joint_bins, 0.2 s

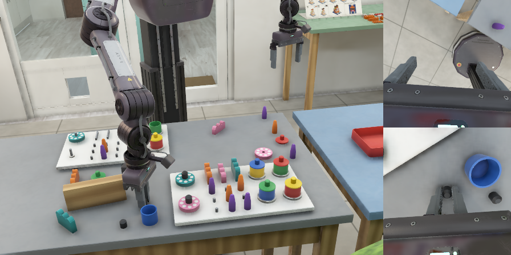R joints 69 31 -104 33 -61 10 53, 576 -386 17, 0 0 -100, 70 -71 0, 17. L joints -5 104 -22 135 -60 -8 130, 282 349 173, 0 0 -100, 0 -100 0, 110. Torso joints 815. Base. Camera 1392 -647 686, -78 40 -47, 48 87 -5

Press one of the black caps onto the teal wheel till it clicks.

128 128 128 128 128 128 128 0 128 128 128 128 128 128 128 255 128 128 128 128
